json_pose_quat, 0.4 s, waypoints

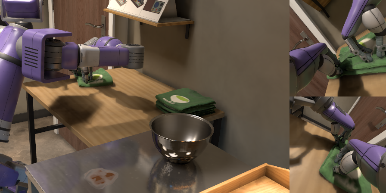R 489 27 25, 0 0 -100, 60 80 0, 11, tips 15 33 124, 21 58 126, 4 60 125, -12 53 122. L 533 122 32, 46 -10 -88, -86 19 -47, 0, tips 15 -36 125, 22 -51 126, 4 -51 126, -13 -47 122. Base. Camera -787 -1171 628, 78 51 -36, 57 -82 5
{"right": {"position": [0.489, 0.027, 0.025], "rotation": [0.001, 0.318, 0.948, 0.002], "gripper": 0.011, "thumb": [0.015, 0.033, 0.124], "index": [0.021, 0.058, 0.126], "middle": [0.004, 0.060, 0.125], "ring": [-0.012, 0.053, 0.122]}, "left": {"position": [0.533, 0.122, 0.032], "rotation": [0.151, -0.610, 0.755, -0.187], "gripper": 0.000, "thumb": [0.015, -0.036, 0.125], "index": [0.022, -0.051, 0.126], "middle": [0.004, -0.051, 0.126], "ring": [-0.013, -0.047, 0.122]}, "base": [0.000, 0.000, 0.000]}

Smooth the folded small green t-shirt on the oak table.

{"right": {"gripper": 0.009, "thumb": [0.015, 0.034, 0.124], "index": [0.021, 0.057, 0.125], "middle": [0.004, 0.059, 0.125]}, "left": {"position": [0.536, 0.125, 0.033], "thumb": [0.017, -0.056, 0.118], "index": [0.020, -0.039, 0.121], "middle": [0.005, -0.045, 0.123], "ring": [-0.013, -0.048, 0.122]}}
